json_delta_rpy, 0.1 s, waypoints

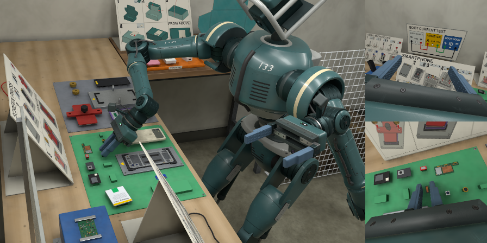R 537 -188 24, 65 -15 -74, -23 -97 0, 18. L 432 384 356, 99 -3 -11, -4 -99 -13, 110. Base. Camera 1058 868 862, -53 -67 -51, -82 57 10

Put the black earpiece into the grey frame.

{"right": {"position": {"x": -0.1, "y": -0.6, "z": 1.0}, "rotation": {"roll": -0.1, "pitch": -0.2, "yaw": 0.5}, "grip": 0.00}, "base": {"forward": -0.2, "left": 0.0, "turn_left": 0.0}}
